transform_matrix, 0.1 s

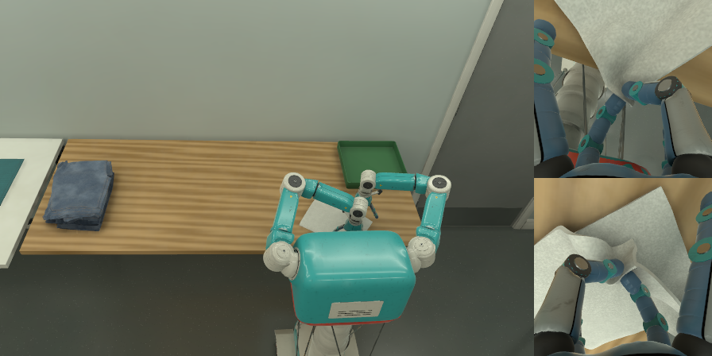R 435 -156 65, -1 -1 -100, -90 44 1, 1, tips 0 -8 120, 83 0 119, 0 6 118, -79 0 121. L 279 -78 66, 0 0 -100, 90 -44 0, 0, tips 0 8 119, 76 0 122, 0 -5 118, -75 0 122. Base. Camera -883 439 1643, 70 -8 -71, -7 -100 4
right matrix: -0.437 -0.900 -0.009 0.435 -0.900 0.437 -0.006 -0.156 0.010 0.005 -1.000 0.065; gripper: 0.001; thumb: 0.000 -0.008 0.120; index: 0.083 0.000 0.119; middle: 0.000 0.006 0.118; ring: -0.079 0.000 0.121
left matrix: 0.437 0.899 0.005 0.279 0.899 -0.437 0.002 -0.078 0.004 0.003 -1.000 0.066; gripper: 0.000; thumb: 0.000 0.008 0.119; index: 0.076 0.000 0.122; middle: 0.000 -0.005 0.118; ring: -0.075 0.000 0.122
base: 0.000 0.000 0.000

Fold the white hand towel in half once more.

right matrix: -0.444 -0.896 -0.010 0.433 -0.896 0.444 -0.006 -0.156 0.010 0.006 -1.000 0.064; gripper: 0.000; thumb: 0.000 0.014 0.101; middle: 0.000 -0.025 0.089
left matrix: 0.442 0.897 0.004 0.278 0.897 -0.442 0.002 -0.078 0.004 0.003 -1.000 0.064; thumb: 0.000 -0.014 0.102; index: 0.076 0.000 0.121; middle: 0.000 0.025 0.088
